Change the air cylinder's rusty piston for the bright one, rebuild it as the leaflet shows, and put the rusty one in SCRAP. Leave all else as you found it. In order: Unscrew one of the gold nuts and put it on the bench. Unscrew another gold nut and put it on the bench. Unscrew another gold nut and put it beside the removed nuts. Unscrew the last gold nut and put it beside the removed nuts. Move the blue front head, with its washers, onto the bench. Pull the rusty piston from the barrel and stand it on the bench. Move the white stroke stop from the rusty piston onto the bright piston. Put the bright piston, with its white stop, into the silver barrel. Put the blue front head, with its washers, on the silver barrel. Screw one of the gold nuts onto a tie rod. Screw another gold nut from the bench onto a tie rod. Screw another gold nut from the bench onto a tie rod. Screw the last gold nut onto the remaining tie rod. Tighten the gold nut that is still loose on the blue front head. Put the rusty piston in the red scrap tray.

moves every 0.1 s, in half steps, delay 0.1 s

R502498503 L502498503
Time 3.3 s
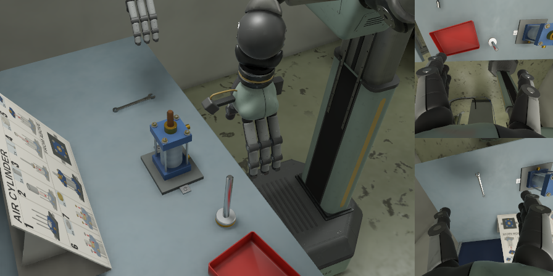C547 R459677522500600500538500408126t500425645i523574647m500574647r477574647e497591586 L524666407500600500461500592126t500576645i523426647m500426647r477426647e596585424

B501503501
B504512503
B507523505
B510533507
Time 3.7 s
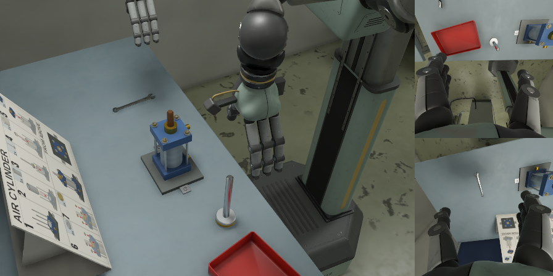C547 R460677519500600500539500408126t500425645i523574647m500574647r477574647e497591583 L525665405501600500460500592126t500576645i523426647m500426647r477426647e597585422

B514543509
B516551511
B517556513
B517558513
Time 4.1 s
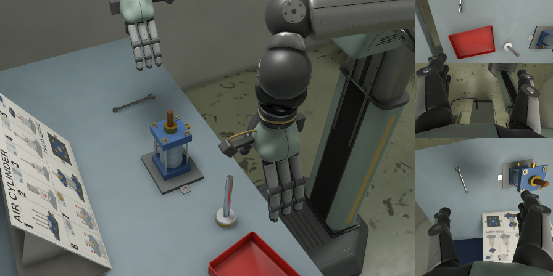C547 R463677492500600500542500409126t500425645i523574647m500574647r477574647e498591561 L531666380501600500457500590126t500576645i523426647m500426647r477426647e602585403

B518559513
B517556512
B516552512
R500500507 B514546511
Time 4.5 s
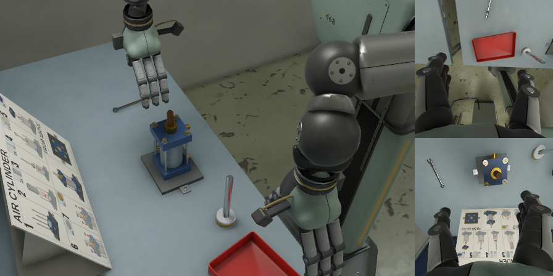C547 R469677460500600500545501411126t500425645i523574647m500574647r477574647e501591531 L541666350500600501454500589126t500576645i523426647m500426647r477426647e611585376

B512537509
B509527506
B505516503
hold
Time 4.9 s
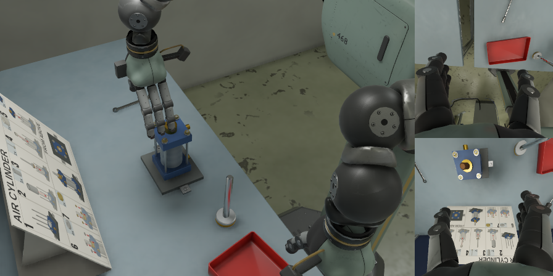C547 R472677440500600501547501412126t500425645i523574647m500574647r477574647e503591511 L548666333500600501452499588126t500576645i523426647m500426647r477426647e618584359

hold
hold
hold
hold
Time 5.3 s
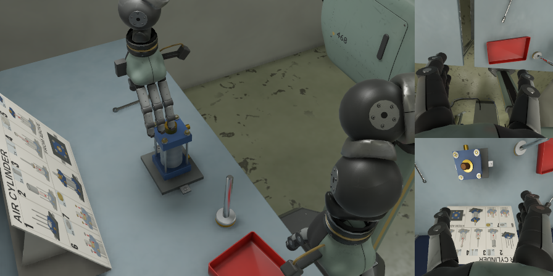C547 R472677442500600500547500412126t500425645i523574647m500574647r477574647e503591509 L547665334500600500452500588126t500576645i523426647m500426647r477426647e618584358

hold
hold
L501496506
hold
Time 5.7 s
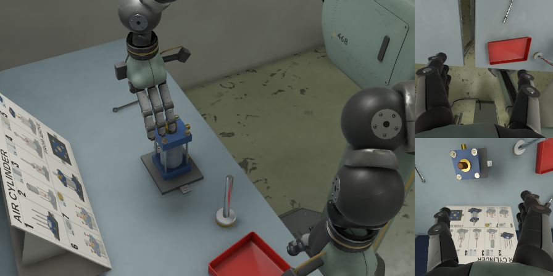C547 R472677440500600501547501412126t500425645i523574647m500574647r477574647e503591508 L548666332500600501452500587126t500576645i523426647m500426647r477426647e618585357

hold
E496500
E478500
E447500
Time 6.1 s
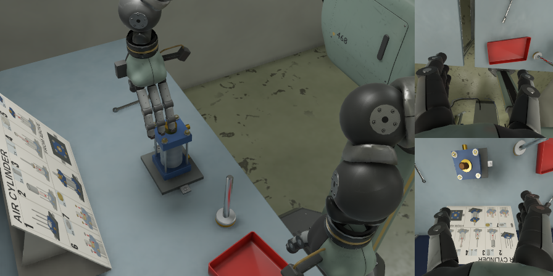C547 R472677441500600500547500412126t500425645i523574647m500574647r477574647e503591509 L548666333500600500452500588126t500576645i523426647m500426647r477426647e618585357

E413500
E387500
E374501
E377501
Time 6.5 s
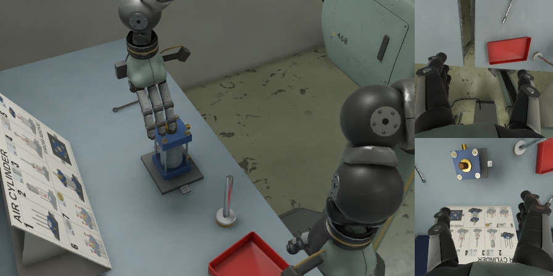C547 R472677441500600500547501412126t500425645i523574647m500574647r477574647e503591509 L548666333500600501452500588126t500576645i523426647m500426647r477426647e618585357

E395501
E427500
hold
hold
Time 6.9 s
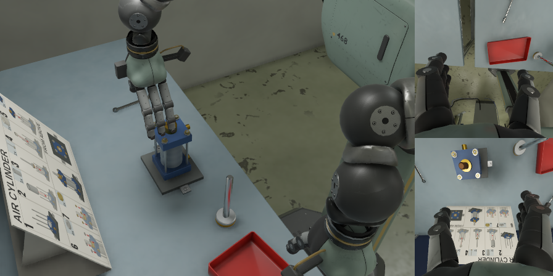C547 R472677441500600500547500412126t500425645i523574647m500574647r477574647e503591509 L548666333500600501452500588126t500576645i523426647m500426647r477426647e618585357

hold
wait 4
Ri500502499r500502499
Ri500510496r500510496
Ri500517491r500517491
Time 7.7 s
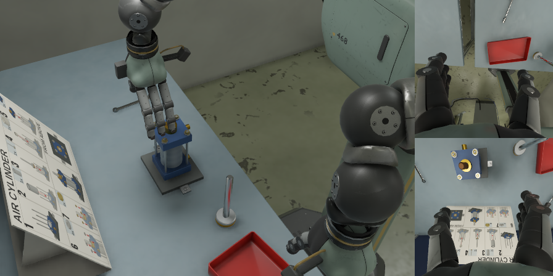C547 R472677441500600500547500412126t500425645i523574647m500574647r477574647e503591509 L548666333500600501452500588126t500576645i523426647m500426647r477426647e618585357

Ri500515492r500515492
Ri500520486r500520486
hold
hold
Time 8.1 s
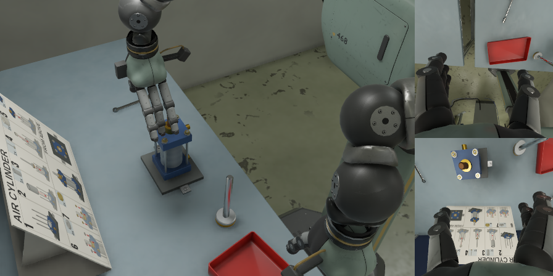C547 R472677441500600500547500412126t500424645i523593637m500574647r477593637e503591509 L548666333500600501452500588126t500576645i523426647m500426647r477426647e618585357

hold
hold
R521510517500502500500t500504500m500497500
R541522531500504500500t500507500m500493500
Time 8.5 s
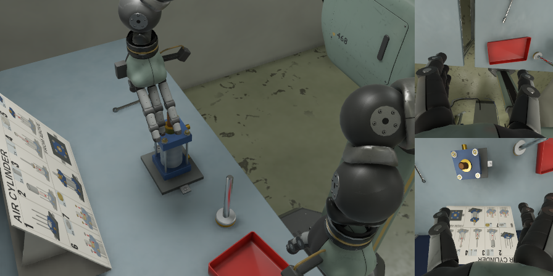C547 R472677441500600500547500412126t500424645i523602629m500574647r477602629e503591509 L548666333500600501452500588126t500576645i523426647m500426647r477426647e618585357

R542522533498506500500t500510500m500491500
R535520528t500510500m500490500
R521522519500504500500t500509500m500490500
R511524508t500508500m500489500
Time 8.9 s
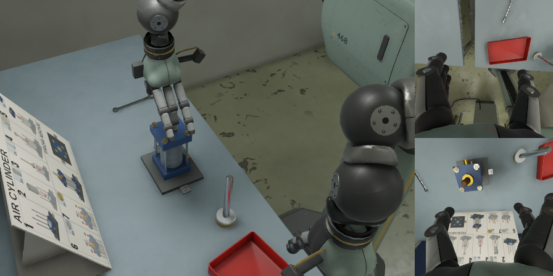C547 R480682446500600500544500410111t500434645i523602629m500563647r477602629e500592517 L548666333500600501452500588126t500576645i523426647m500426647r477426647e618585357

R504516503t500506499m500489499
R502506502t500506499m500489499
Rt500507499m500490498
Rt500508500m500489494
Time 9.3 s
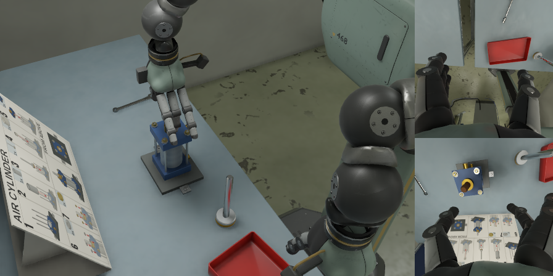C547 R481686447500600500543500410090t500442645i523602629m500550646r477602629e499594518 L548666333500600501452500588126t500576645i523426647m500426647r477426647e618585357

Rt500508500m500489490
Rt500509499m500489487
Rt500509496m500490490
Rt500509492m500491494
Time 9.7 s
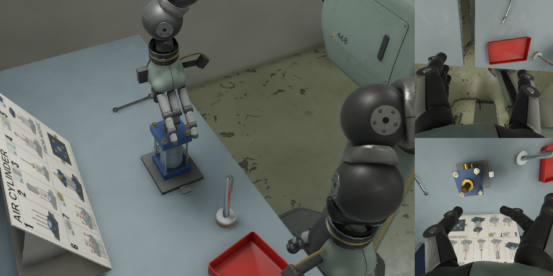C547 R482685447500600500543500410066t500451645i523602629m500535636r477602629e499594518 L548666333500600501452500588126t500576645i523426647m500426647r477426647e618585357

Rt500509490m500490498
Rt500509487m500490499
R503498505t500510491m500489500
R503496507t500509494m500489500
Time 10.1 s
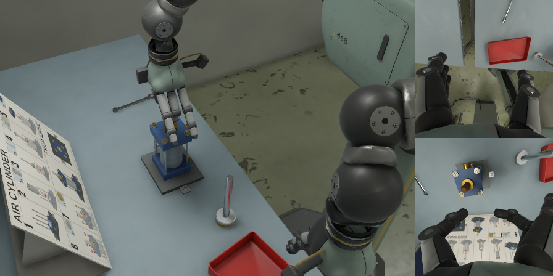C547 R481686447500600500543500410042t500463634i523602629m500523631r477602629e499594518 L548666333500600501452500588126t500576645i523426647m500426647r477426647e618585357

Rt500507498m500495500
Rt500506500m500495500
Rt500506501m500497500
Rt500508501
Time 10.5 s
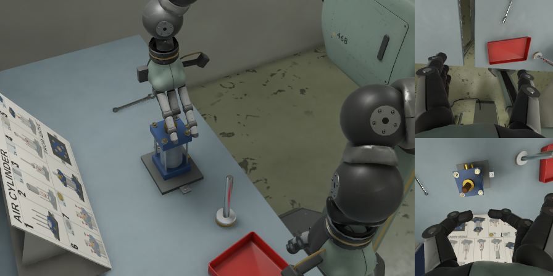C547 R482685448500600500543500410024t500473628i523602629m500514631r477602629e499594518 L548666333500600501452500588126t500576645i523426647m500426647r477426647e618585357

Rt500510500
Rt500503499m500498499
Rt500504497i500497502m500492496r500497502
Rt500501500i500501500m500500501r500501500
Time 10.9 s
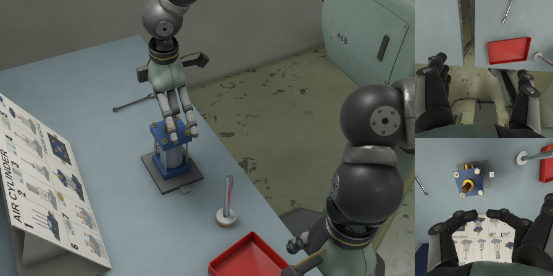C547 R482685448500600500543500410013t500481629i523602629m500512630r477602629e499594518 L548666333500600501452500588126t500576645i523426647m500426647r477426647e618585357

Rt500504500m500502501
R501506504t500505501
R498528508t500503499i500500501m500497498r500500501
R496552509t500505497i500495504m500490494r500495504e487526495
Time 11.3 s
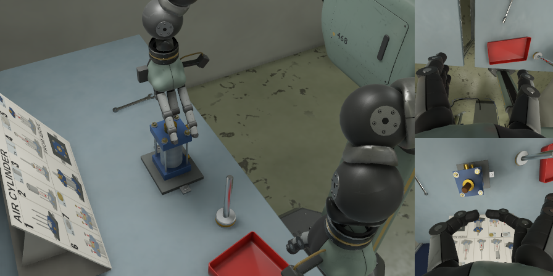C547 R482686448500600500543500410009t500484629i523603629m500511630r477603629e499594518 L548666333500600501452500588126t500576645i523426647m500426647r477426647e618585357

R496568511t500501500i500499501m500500501r500499501e483534494
R496572511t500501501i500502498m500504502r500502498e481538494
R498562508498502500500i500504496r500504496e485534493
R501546504i500504496r500504496
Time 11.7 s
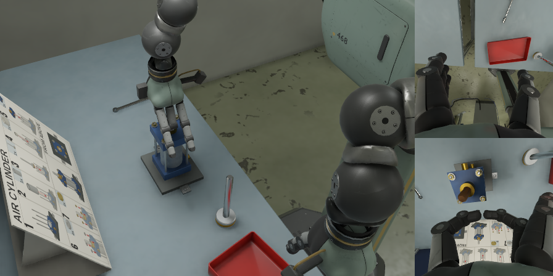C547 R480700449500600500543500410004t500486628i523599632m500508629r477599632e495601518 L548666333500600501452500588126t500576645i523426647m500426647r477426647e618584357

R502522502
R502504502
hold
hold
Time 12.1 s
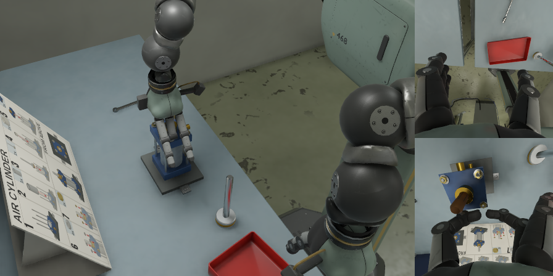C547 R480706449500600500543500410006t500487629i523599632m500511630r477599632e494604517 L548666333500600501452500588126t500576645i523426647m500426647r477426647e618585357

hold
R502510502500496500500
R500522502500492500500
R500526502500492500500
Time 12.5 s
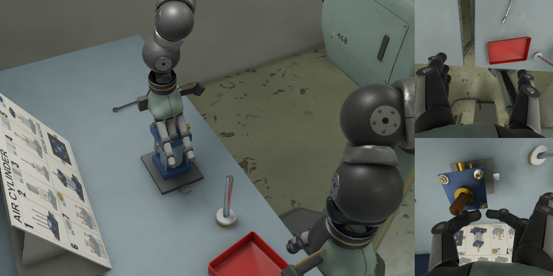C547 R480708450500600500545500410006t500487629i523600632m500511630r477600632e494605517 L548666333500600501452500588126t500576645i523426647m500426647r477426647e618585357

R499520504500494500500
R501512504500496500500
hold
hold
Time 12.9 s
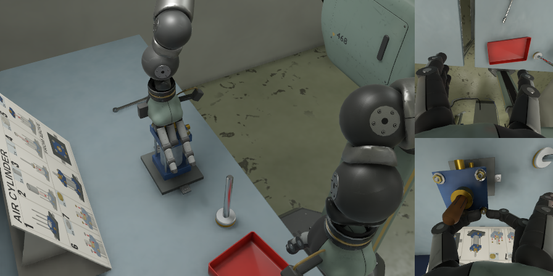C547 R480712450500600500548500412006t500487629i523600632m500511630r477600632e493607516 L548666333500600501452500588126t500576645i523426647m500426647r477426647e618585357

hold
Rt500502500i500503497m500499500r500503497
Rt500505500m500496500
Rt500505500
Rt500499500m500500501
Rt500502498i500503498m500495497r500503498
Rt500505496i500499500m500491494r500499500
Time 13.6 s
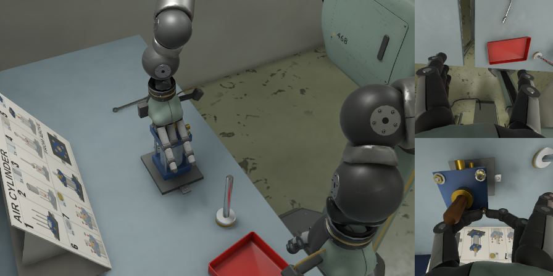C547 R480711450500600500548500412004t500488629i523599632m500510631r477599632e493607516 L548666333500600501452500588126t500576645i523426647m500426647r477426647e618585357

R502500502500492500500t500507495i500496503m500488492r500496503
R502500502500456500500i500494505r500494505
R502500502498416500500t500508495i500494505r500494505
R502498502498398502500i500493505r500493505e503494495
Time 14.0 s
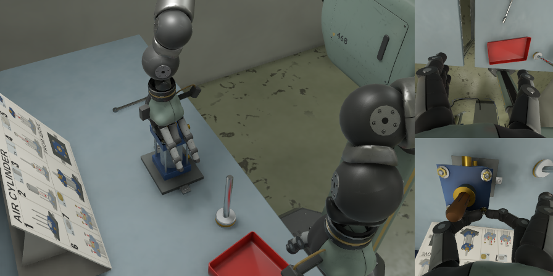C547 R480712450500600500567500426004t500488629i523596635m500510631r477596635e493607516 L548666333500600501452500588126t500576645i523426647m500426647r477426647e618585357

R502498502500394502500
R502498502500394500500i500495503r500495503e499504494
R502498502500396500500i500495503r500495503
R502498502498394500500i500495503r500495503e498506498
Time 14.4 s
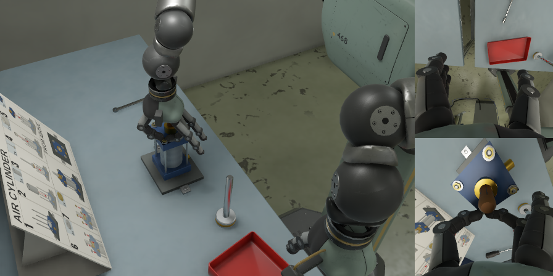C547 R480712450500600500600500497004t500488629i523588640m500510631r477588640e494605515 L548666333500600501452500588126t500576645i523426647m500426647r477426647e618585357

R502498502500402500500i500495503r500495503
R500498502500438500500
hold
hold
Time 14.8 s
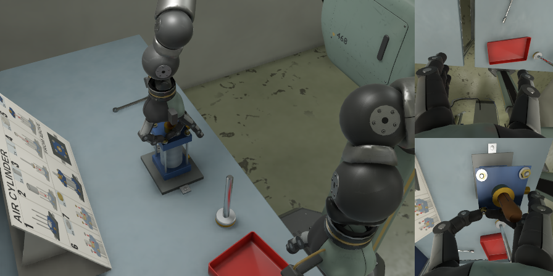C547 R480712450500600500586499552004t500488629i523583643m500510631r477583643e494604515 L548666333500600501452500588126t500576645i523426647m500426647r477426647e618585357

hold
Rt500506497m500490495
R502500502500510500500t500502499m500496498
R502500502500550500500t500499500m500501500
R502500502500590500500
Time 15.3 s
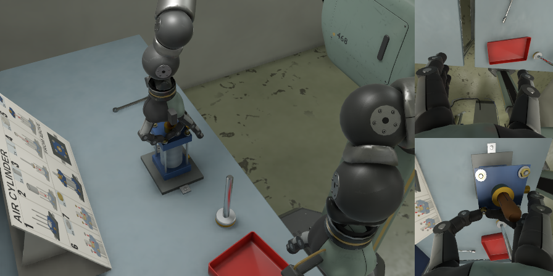C547 R480711450500600500590500544004t500488629i523583643m500510631r477583643e494605515 L548666333500600501452500588126t500576645i523426647m500426647r477426647e618585357

R501500504500606500500t500498500
R501498504500610500500m500502500e491524506
R502498502500608500500
R502498502500610500500i500503499m500501500r500503499
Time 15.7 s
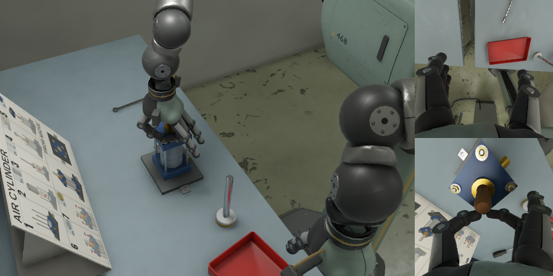C547 R480711450500600500594500466007t500487629i523583643m500512631r477583643e492610517 L548666333500600501452500588126t500576645i523426647m500426647r477426647e618585357

R502500502500608500500i500511493r500511493e492524500
R502500502500600500500
R502498502500564500500i500508494r500508494
Ri500508494r500508494
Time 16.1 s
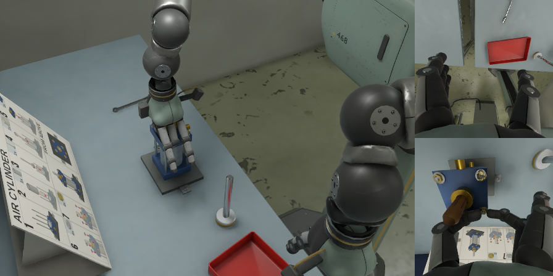C547 R480712450500600500545500411008t500487629i523592638m500512631r477592638e490615519 L548666333500600501452500588126t500576645i523426647m500426647r477426647e618584357

Ri500509493r500509493
R502500502500500500500i500507494r500507494
hold
Rt500502500i500502498m500498500r500502498 L502498502
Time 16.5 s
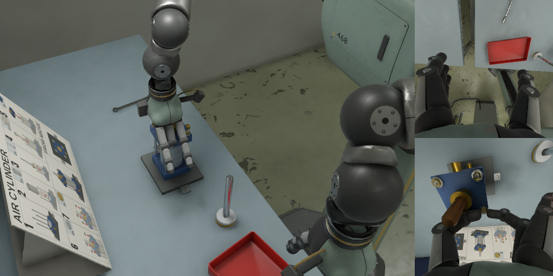C547 R480712450500600500541500409008t500487629i523601631m500512631r477600631e490616519 L548666333500600501452500588126t500576645i523426647m500426647r477426647e618584357

Rt500505500m500495500
Rm500495500
Rt500500499m500499499
Rt500503497i500502499m500494496r500502499
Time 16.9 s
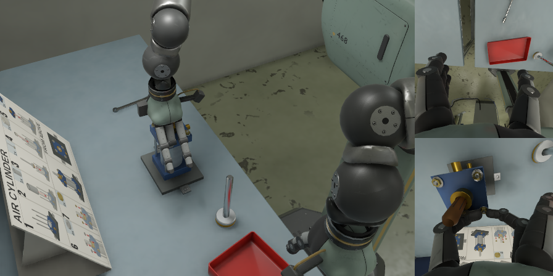C547 R480711450500600500541500409005t500488630i523600632m500511632r477600632e490615519 L548666333500600501452500588126t500576645i523426647m500426647r477426647e618584357

Rt500505495i500498501m500490493r500498501
R501498504500492500500t500508495i500494504m500487492r500494504
R501498504500454500500i500494505r500494505
R501498504500412500500i500494505r500494505e508478489
